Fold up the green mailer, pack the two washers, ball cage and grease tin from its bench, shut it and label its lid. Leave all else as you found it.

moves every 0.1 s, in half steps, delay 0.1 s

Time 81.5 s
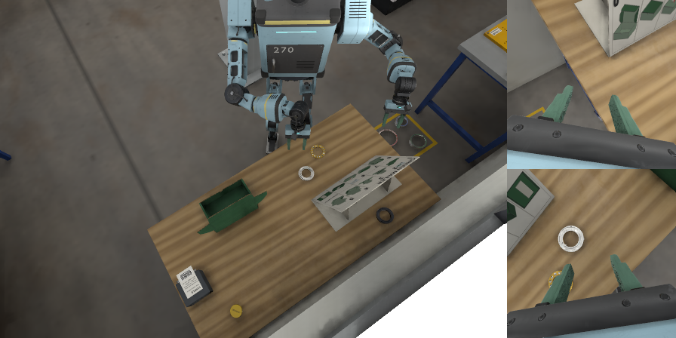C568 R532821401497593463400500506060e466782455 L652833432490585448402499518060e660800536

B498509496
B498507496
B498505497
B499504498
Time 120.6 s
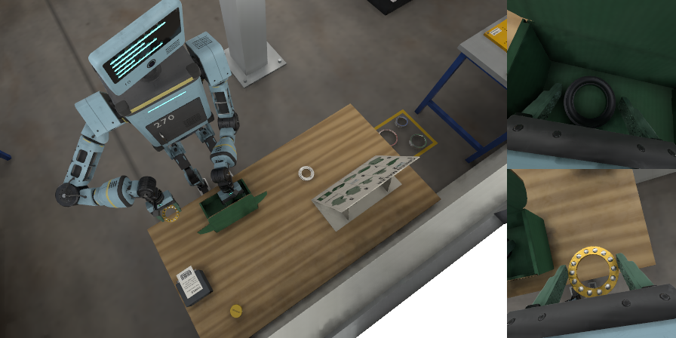C568 R384824322519593467414500449078e297774335 L458855336530578446413499450092e448823443

L494444511
R528488508496502498500 L490422515
R570470522494502494500 L486418522
R599464531492500494500 L485416524
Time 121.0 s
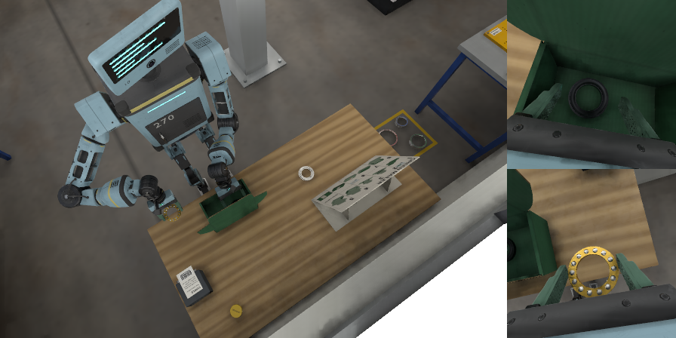C568 R389823323519592466413500450078e299775335 L456842339531579446413500450092e447823442

R607468533489500494500 L487416525
R608476535489500494500e618522486 L514438542505500503500
R608484535489500492500e618518495 L555470570511500506500
R610496536489500492500e614520507 L583492590514500508500
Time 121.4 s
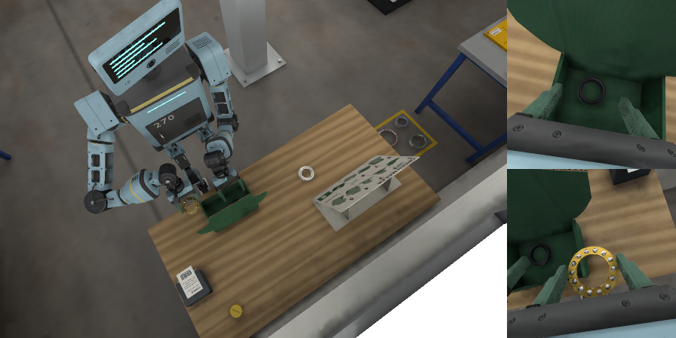C568 R412816330524588459413500450078e324781330 L457827347529580448413500450092e447823442

R609506538489500494500e611520517 L590496594518498509500
R605514536489500494500e605516524 L590492594517498511500
R602528534490498493500e594518532 L589494596515500510500
R599540535490498493500e586522539 L588494595516500509500
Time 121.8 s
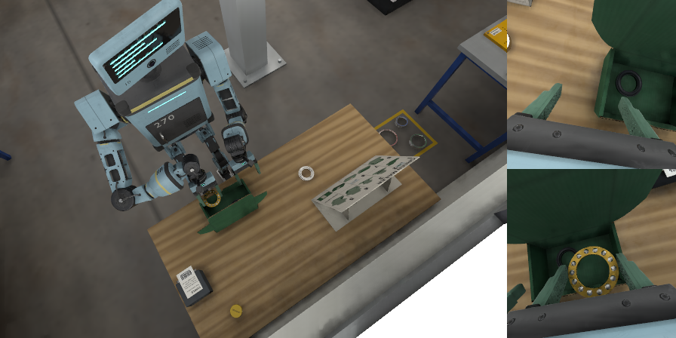C568 R436819338527583452413499450078e349785333 L477826368523588458414499450092e457824451

R595546535490500493500e582520546 L588490595518500509500
R568538525492500494500 L564492571512500507500
R530518512 L529498531
hold
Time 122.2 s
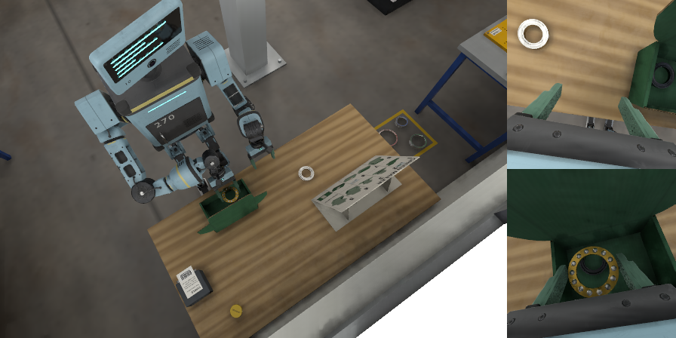C568 R454827344530579446413500450078e366789342 L493824385519592467413499450092e467823461

hold
hold
R500500500
hold
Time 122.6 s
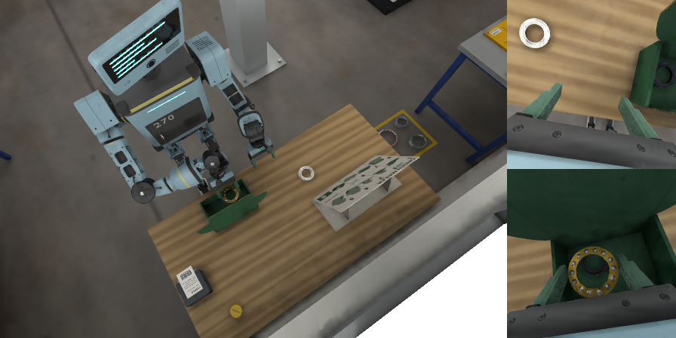C568 R454827344531579447413500450078e366789342 L493825385519592467413500450092e468823461

L500500500
hold
hold
R503504499
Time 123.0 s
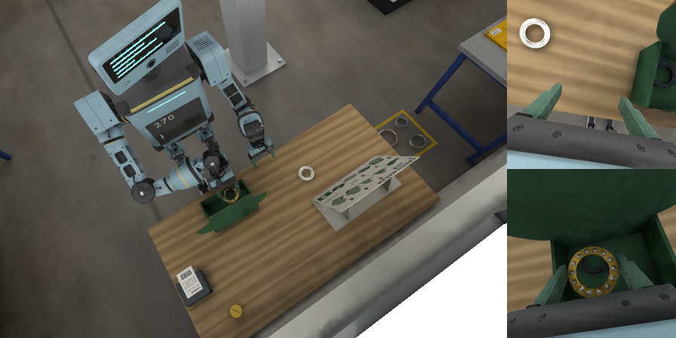C568 R454827344531579447413500450078e366789342 L493825385519592467413500450092e468823461

R506528492
R510554485
R512566482 L500500500502500501500
R513564480500498500500e503514511
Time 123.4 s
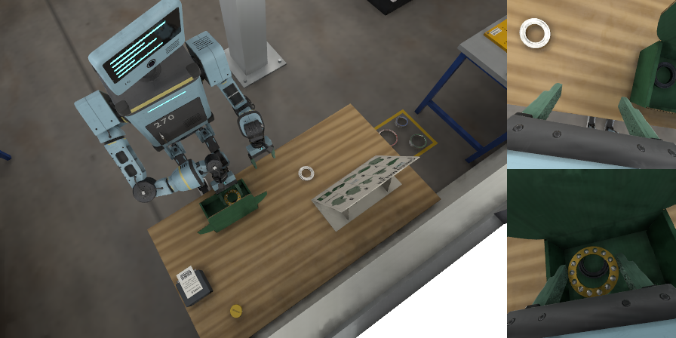C568 R455835341531579447413500450078e366792344 L493825385519593467413500450092e468823461

R513564480e505512512
R512562482e508514515
R509552487 L500500500
R504538493
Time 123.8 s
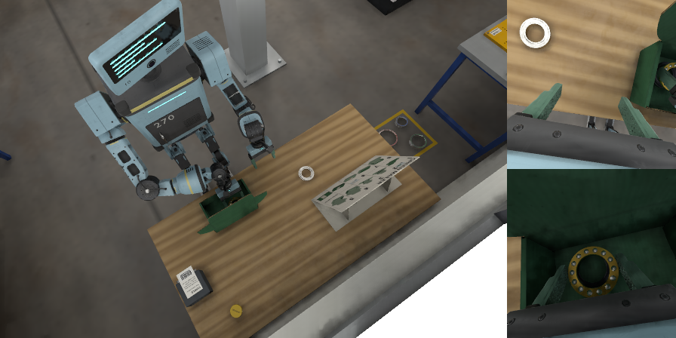C568 R458851336531579447414500450078e367796348 L493825385519593468413500450092e468823461

R502520496
hold
hold
hold
R500500500500500500514
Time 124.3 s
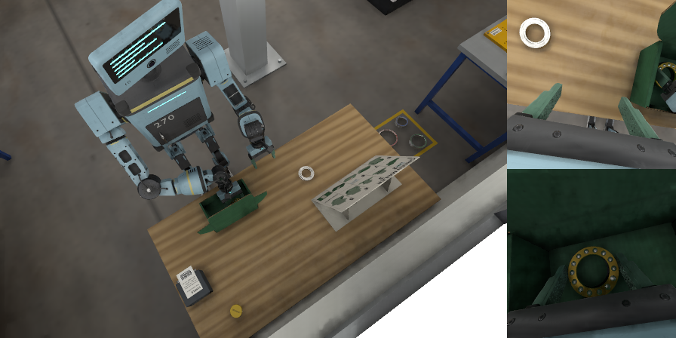C568 R459853336531579447414500450078e367797349 L493825385519593468413500450092e468823461

R500500500500500500513
hold
hold
R498482504 L518496496489498494500
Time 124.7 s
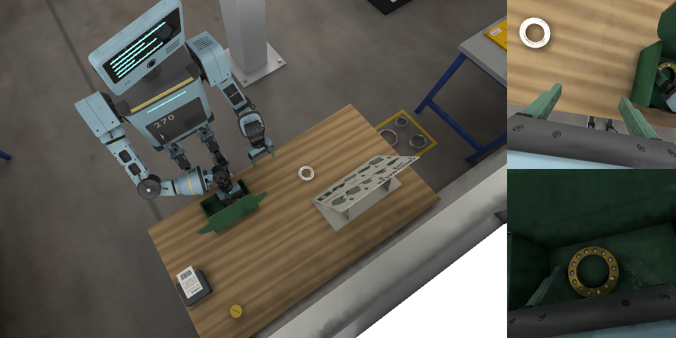C568 R459853336531579447414500450091e367797349 L493825385519593468413500450092e468823461

R496448507 L551488489471498482500
R492424511e496476478 L575476488460498474500
R487420520e497474476 L578466490456496472500
R485422524e499478481 L560470494464496478500
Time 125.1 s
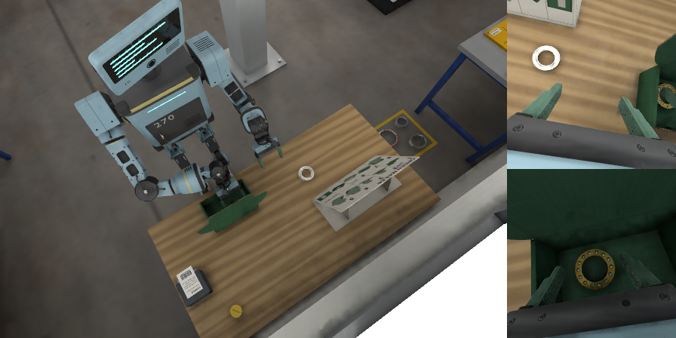C568 R457839339531579447414500449091e366792345 L507820382533577446415500448092e468824471

R484424525e503480486 L529484497482498488500
R465442502500502500500e482482479
R433474460502506501500e439490465
R410498431504508502500e411494459
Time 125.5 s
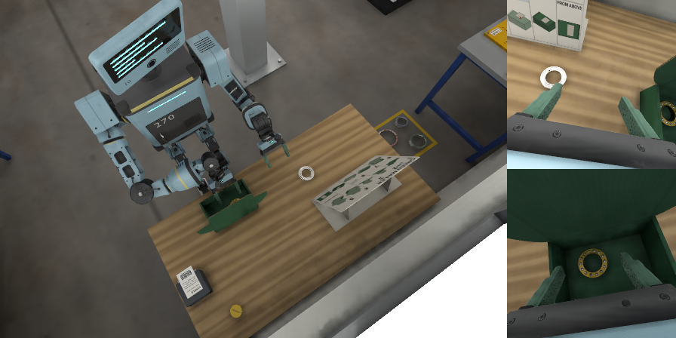C568 R451827341531579447413501450091e364789341 L510818382537571440415500447092e467824474

R402504425505508503500e400492462
R402502425504508502500e396486469
R404500426504508502500e397482477
R404502426504508502500e399478482
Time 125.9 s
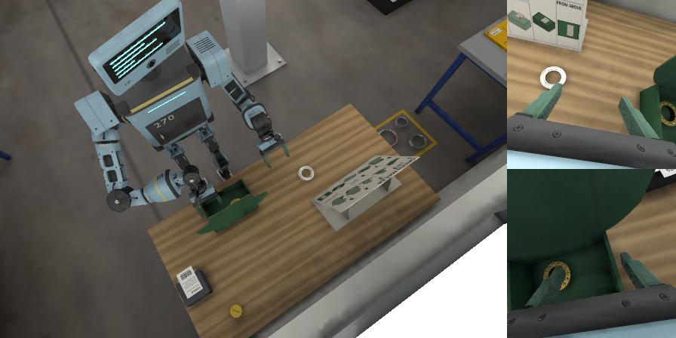C568 R429827324527581448410501456091e343787333 L510818382537570440415500447092e467824474

R404504426504508502500e400474487
R404502426505508503500
R404500426505508503500
R404502426504508502500
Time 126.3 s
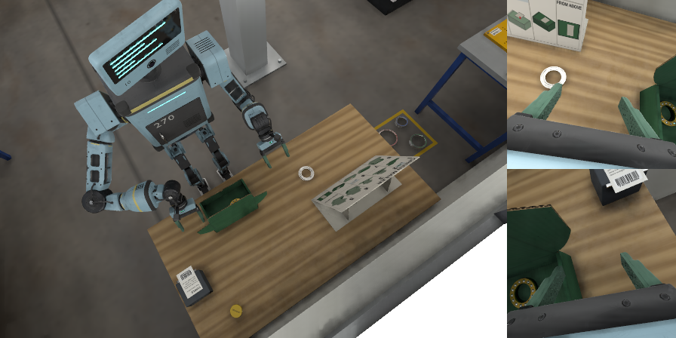C568 R408827308523583449408501461091e321782331 L510818382537571440415500447092e467824474

R405502424504510502500
R405502424505510503500e429462510
R405502424505510503500e435460511
R405500424505512503500e443466513
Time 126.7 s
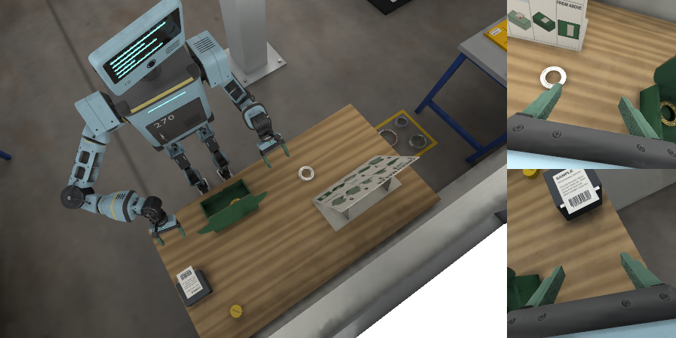C568 R386828292518585451405501468091e303775333 L510818382537571440415500447092e467824474

R405500424506512501500e452470513
R406500422506512501500e461472513
R406500422507512504500
R407502423507514504500
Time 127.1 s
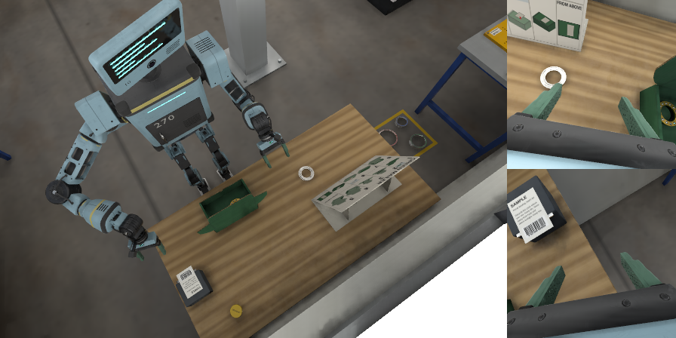C568 R365828275513588454403502477091e292768336 L510818382538570440415500447092e467824474

R408504421510516503500
R410500418512520504500
R414500415512524504500
R435500436509520505500
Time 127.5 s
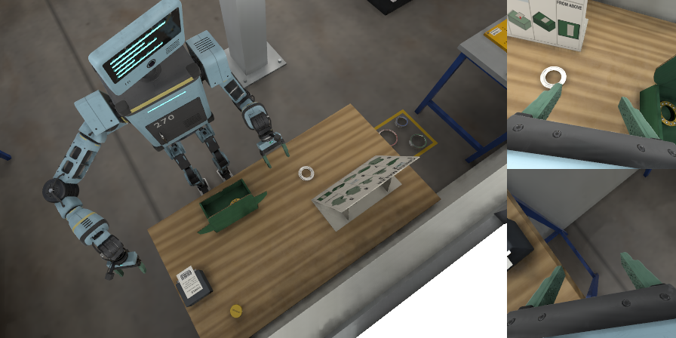C568 R342828255504592461400501493091e292766335 L510818382538571440415500447092e467824474

R470500471 L500500500
hold
R502498501
R502500501500502500500
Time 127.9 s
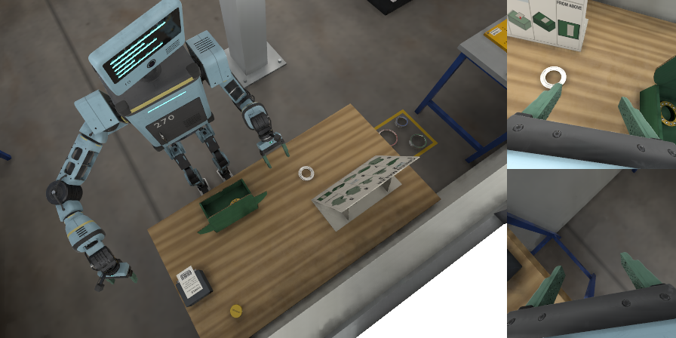C568 R338828251501593462400500496091e294766334 L510818382538571440415500447092e467824474

R500500500
hold
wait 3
L498498499
hold
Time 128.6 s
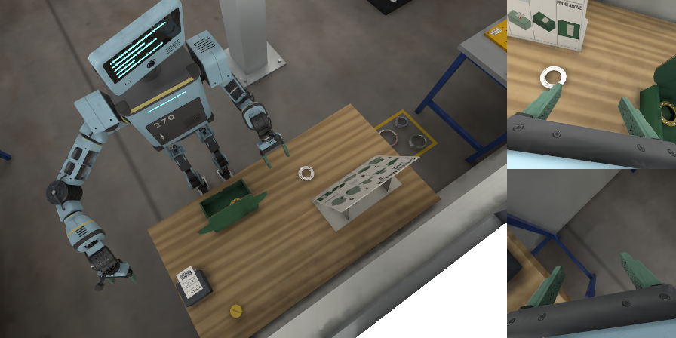C568 R338828251501593463400500497091e294766334 L510818382538571440415500447092e467824474

L500500500
hold
B500500501
B503499508
B509497520
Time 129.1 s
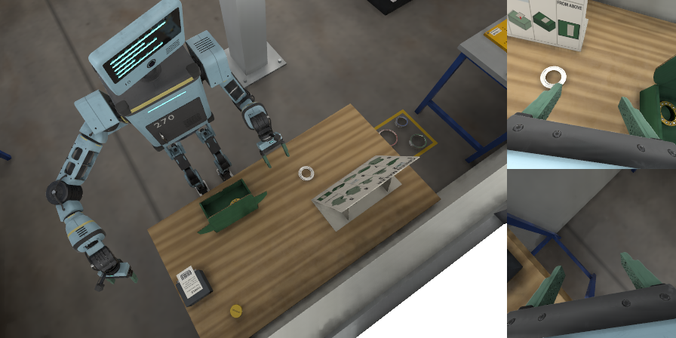C568 R340828250501593462400500496091e295766333 L511818383538570440416500446092e467824474

B515495535
B521494548
B525493558
B528492565
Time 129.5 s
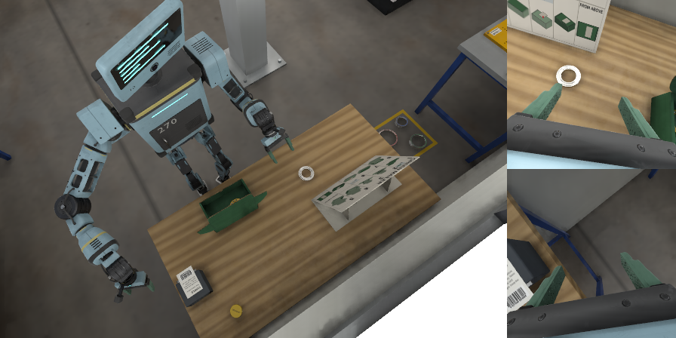C568 R364828239506593463401500485091e307766320 L518818390545570445422500437092e465824476

B530492570
L500500500 B531492572
B530492570
B527492564
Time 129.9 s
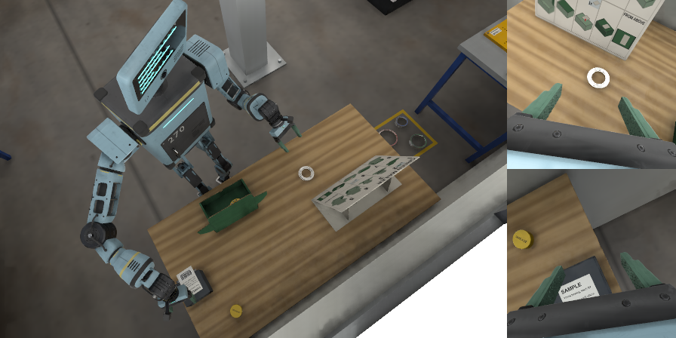C568 R412828226513593465407500464091e338766293 L530818407555571456437500422092e460824479

B523493556
B519495546
B514496533
B508498519
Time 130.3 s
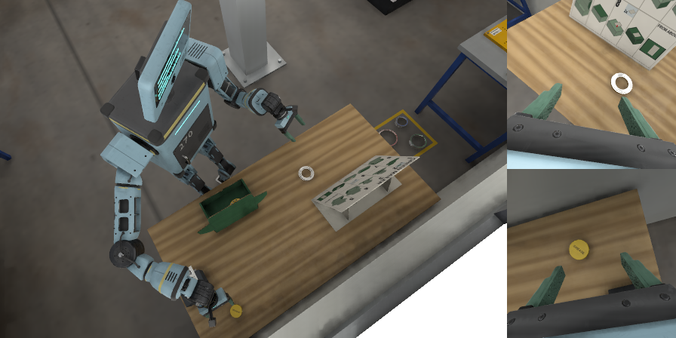C568 R449828223519593468414500450091e368766276 L537818421562571465451500413092e455824481

hold
hold
hold
hold
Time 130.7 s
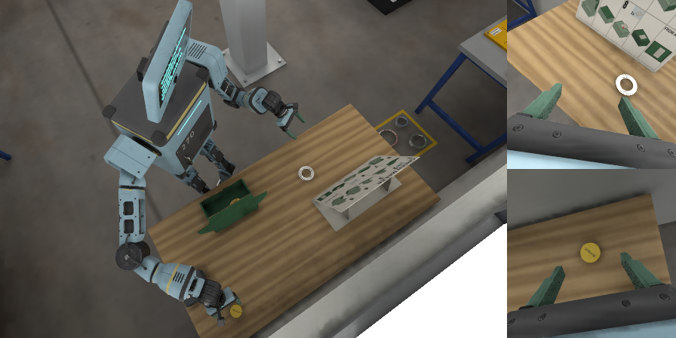C568 R454828224519593468415500448091e374766274 L538818423562571467453500412092e454824481

hold
hold
hold
L510520451507500513518
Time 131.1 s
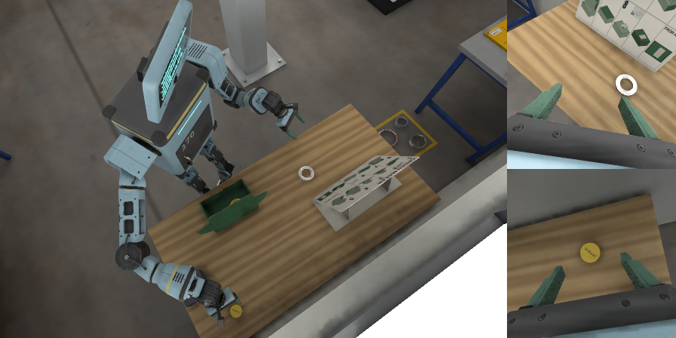C568 R454828224519593468415500448091e374766274 L538818423562571467453500412092e454824481

L523540399514500525500
L526544375515498531500
L520540377515498531500
L516534381515500531500
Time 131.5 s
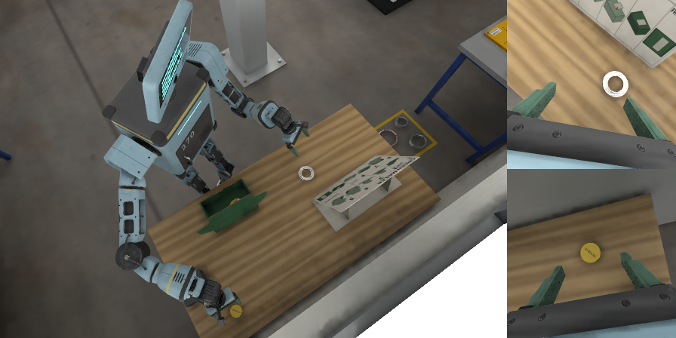C568 R454828223519593468415500448091e374766274 L542826401548584474453500412110e466822465

L514528389515500531500
L508516430510500519500
L503506474
hold
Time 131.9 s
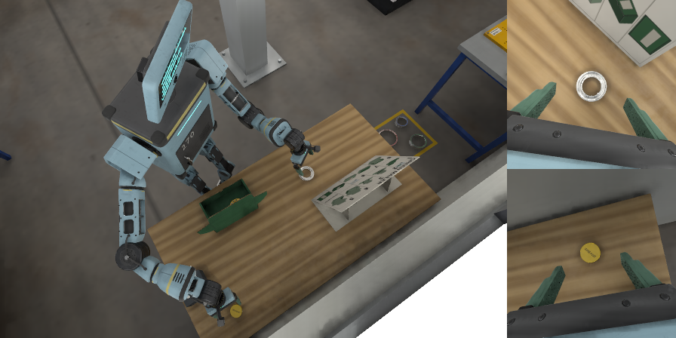C568 R454828223519593468415500448091e374766274 L544831382533593483453501412110e477812442

hold
hold
hold
hold
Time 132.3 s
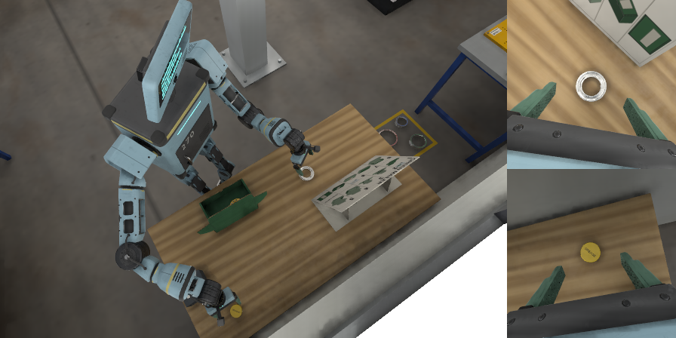C568 R454828224520593468415500448091e374766274 L544831382533593483453500412110e477812443

L502502501
hold
hold
hold
R506532497500500500519 L502530496
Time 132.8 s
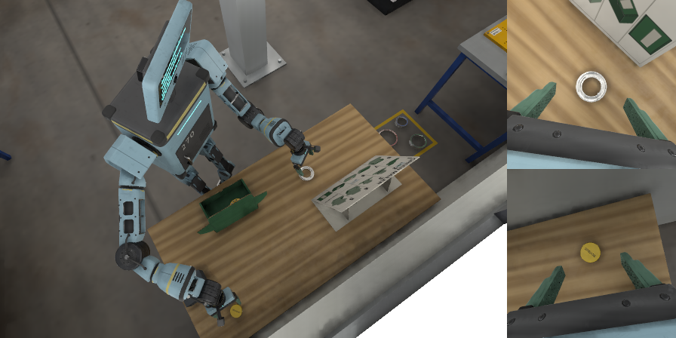C568 R454828224519593468415500448091e374766274 L545831382533593483453500412110e477812443

R515564492 L505562496
R518580492500498500500 L506576494
R517574489 L509570491
R515572485 L512572490
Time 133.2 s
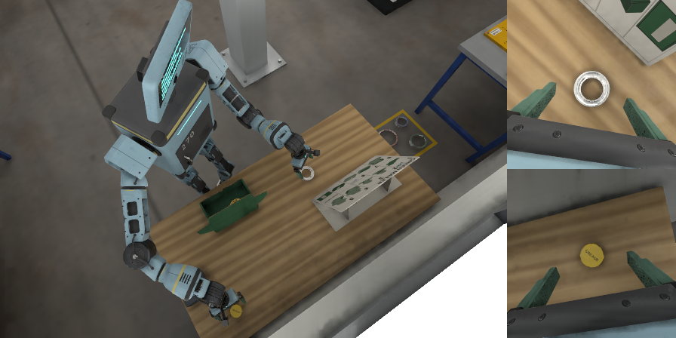C568 R457839222520593468415500447110e380771275 L546842381533593483453500412110e475814444

R514570482 L516566491
R511552483 L515548492
R508532489 L511530497
R503514495 L505514498
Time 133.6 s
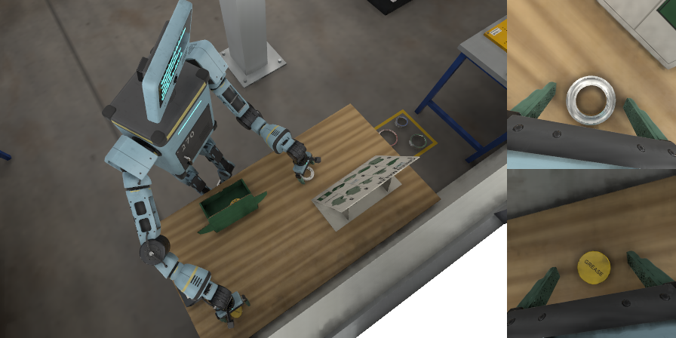C568 R460854219520593468415500447110e390778280 L549856379533593483453500412110e475813442

hold
hold
hold
hold
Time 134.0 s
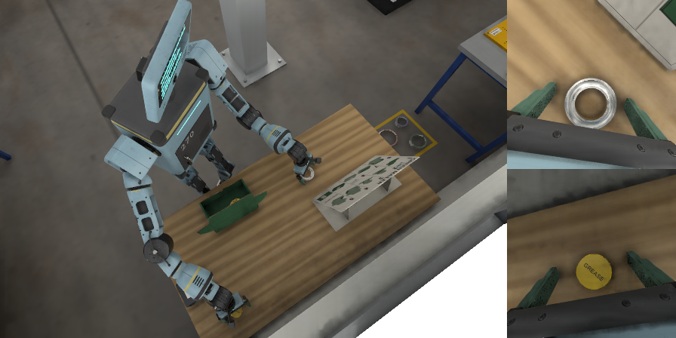C568 R460855218520593468415500447110e392779281 L549856379533593482453499412110e475813442

hold
hold
R504498497
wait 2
R500500500
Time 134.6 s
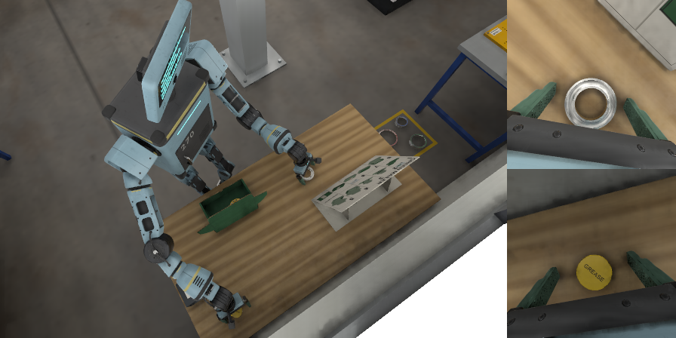C568 R461855218520593468415500447110e393779281 L549856379533593482453499412110e475813442

hold
R501500498500500500460 L502508501502500501460
R503500499500500500460 L502508501502500501460
R503500499500500500460 L502508501501500498462
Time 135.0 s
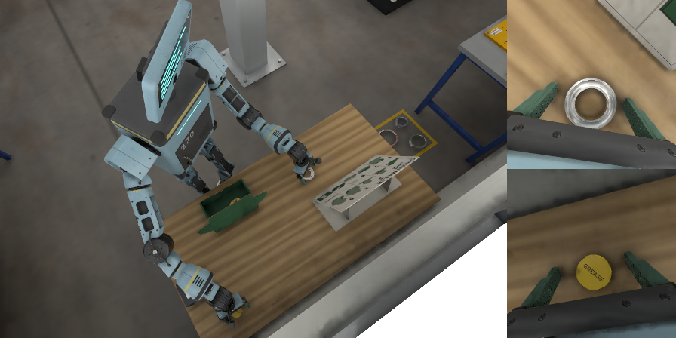C568 R460855218520593468415500447088e393779281 L549856379533593482453499412092e475813442

R502500501500500500460 L501508503
R500500500500500500468 L502508508502498501500
R500500500
hold
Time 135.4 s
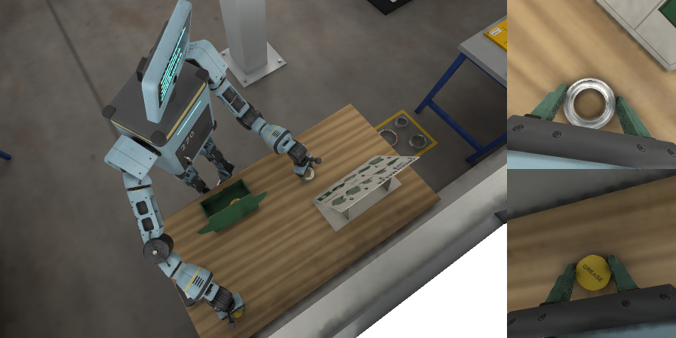C568 R460855218520593468415500447052e392779281 L549856378533593482453499412079e475813442

hold
R502490501 L501496503
R502472501 L503476504
R499440502 L499440502
R494410506e460454474 L492404502
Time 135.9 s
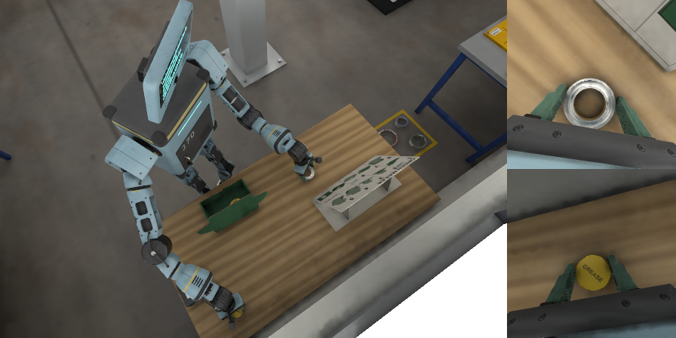C568 R461851218520593468415500447052e391778280 L549853379533593483453500412079e475813442

R494400508 L483416527497500494500
R495406504 L483460566492500485500
R501412503 L479496593491500479500
R502408501 L478500600487502477500
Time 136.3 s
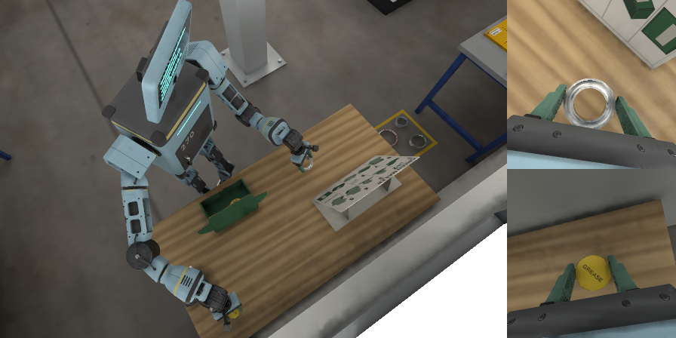C568 R459830219520593468415500447052e382769275 L546840389540589479453500411079e473816448

R500428500 L478496597487502477500
R498470499 L476494596490500476500
L476494596490500476500
L476492596489500478500
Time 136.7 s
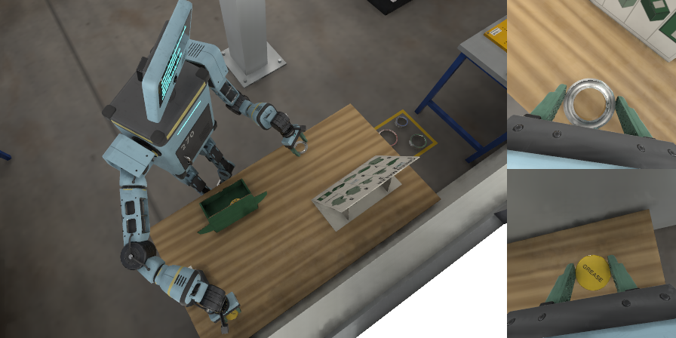C568 R459818219520593468415500447052e380764274 L540839413557577470453500412079e454825477

L481492574492500482500
L491496534
hold
R501502498
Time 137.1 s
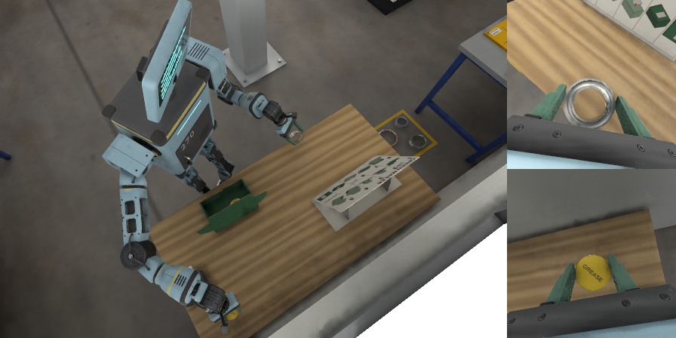C568 R459818219520593468415500447052e380764274 L538837423563570467453500412079e446824487

hold
hold
hold
R499500502 L497500501
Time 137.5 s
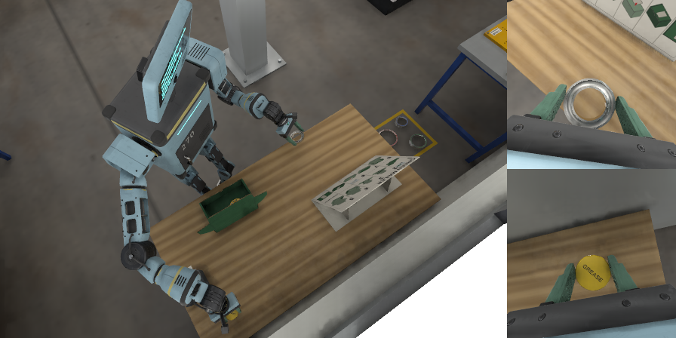C568 R459818219520593468415500447052e381764274 L538838423562571467453500412079e447824487

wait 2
L499500502
hold
B500500499
B499501492
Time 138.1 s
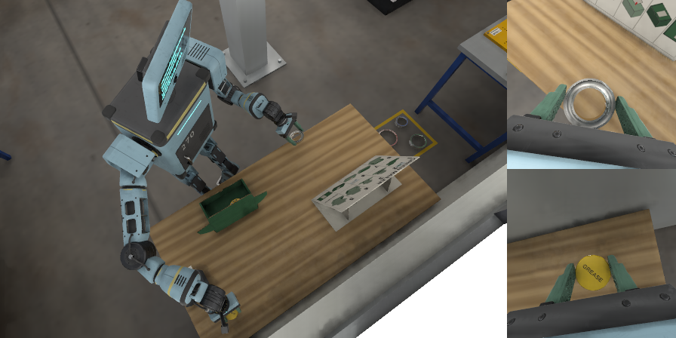C568 R459818220520593468415500447052e380764274 L538838423562571467453500412079e446824487

B496501479
B493502465
B491503452
B490504442
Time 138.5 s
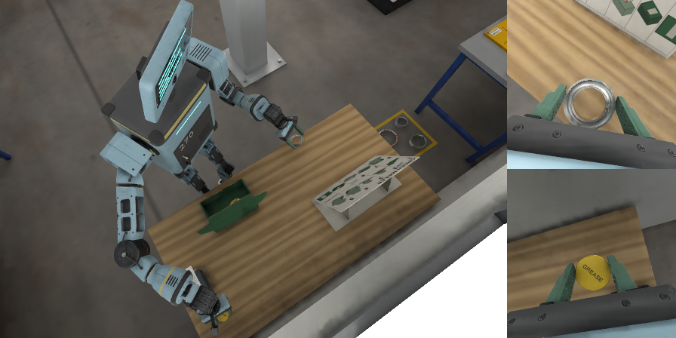C568 R447818217518593467412500452052e371764276 L537838416560571463448500415079e450824486

B489505434
B488505430
B488505428
B488504430
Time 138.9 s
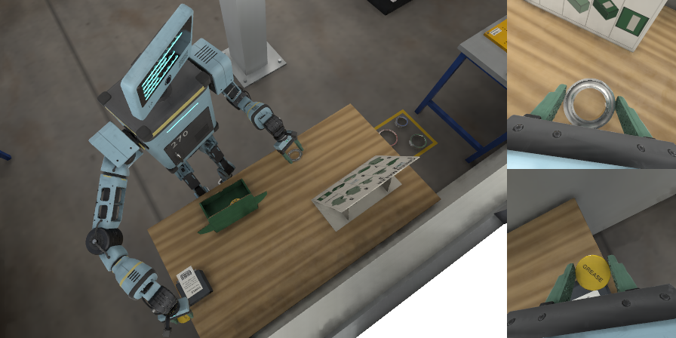C568 R405818216511593464404500470052e342764289 L532838393552571452432500427079e460824479

B489504436
B491504445
B492503455
B494502468
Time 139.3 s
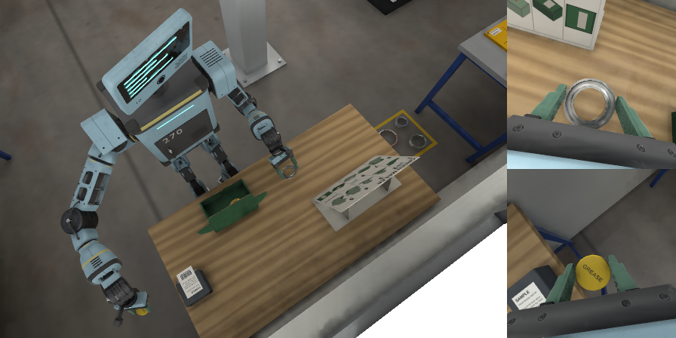C568 R363818224504593463401501490052e316764307 L523838372542571443419501441079e469824470

B497501482
hold
hold
hold
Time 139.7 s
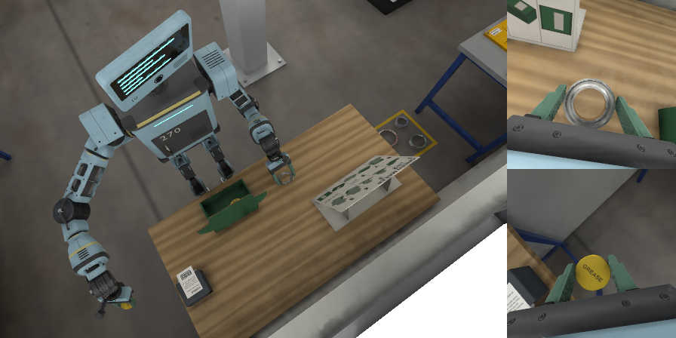C568 R349818228502593462400500496052e308764314 L519838365538571440415500447079e472824467

hold
hold
R525502543500492500500 L503446511505500503500
R549506586500484500500 L505396521511500508500
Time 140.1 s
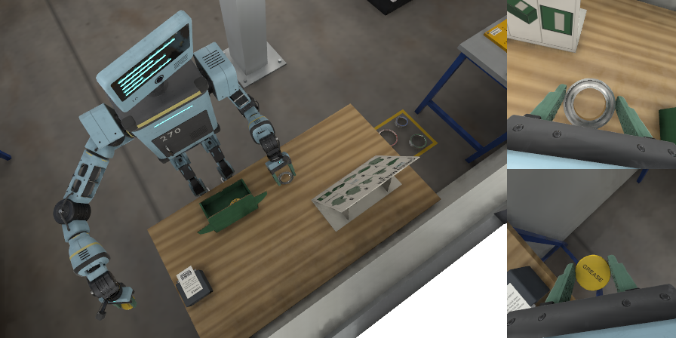C568 R351818229502593462400500496052e306764315 L519837366537572441415500447079e474824466

R558508604500482500500 L491378518515502510500
R557508605501482498500 L466392509517502511500
R556508603503482499500 L430428487518502512500
R555510600503482499500 L397470468518502512500
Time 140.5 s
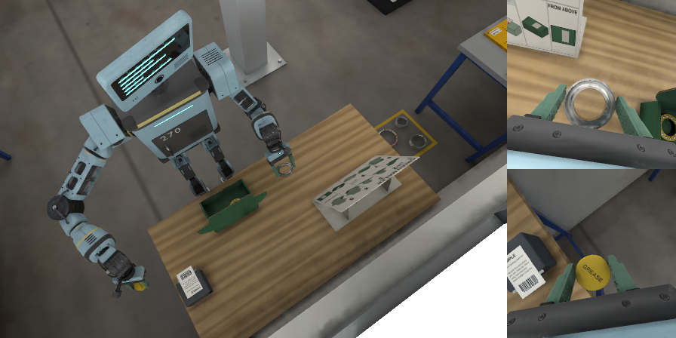C568 R362820248506592462401500484052e299764319 L516815369532579448415500448079e483821456

R553510596503482499500e490498506 L390500459518502509500
R550506593500482500500 L394512457514500508500e496494444
R551504595500484500500 L396524453510500507500e523482460
R554508602502482501500 L396534453510502507500e522480459
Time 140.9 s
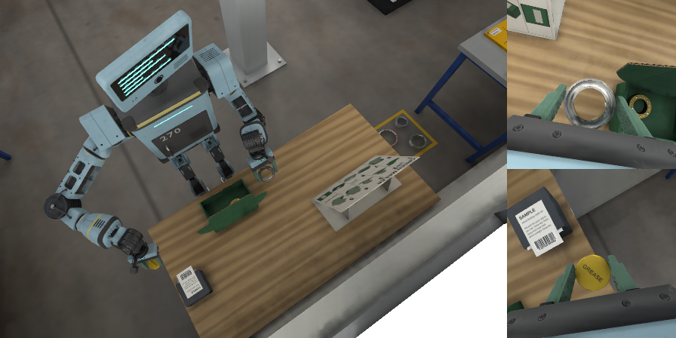C568 R374821269511592464405500470052e297764320 L493813361526587458414501449079e482820440

R556508603501482498500 L393540450508502506500e491490450
R554508602501482498500 L391542449508502506500e457502445
R552508603502482501500 L391544449508502506500e438508446
R554506602500482500500 L393542450506500506500e434506449
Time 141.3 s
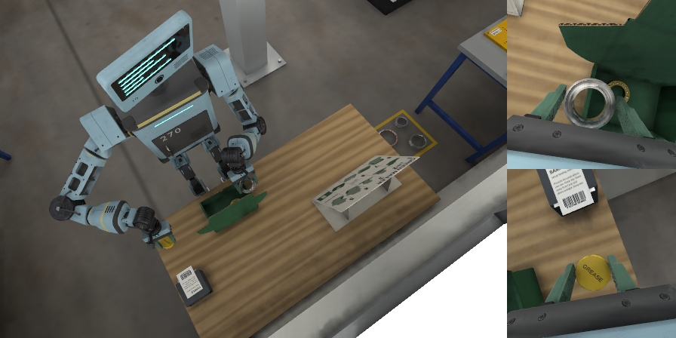C568 R386823292516593466409500458052e301768319 L470822351522591464414501449079e480818429

R539504571501488498500 L426530465504500505500
R514500528 L469510486
hold
R500502500
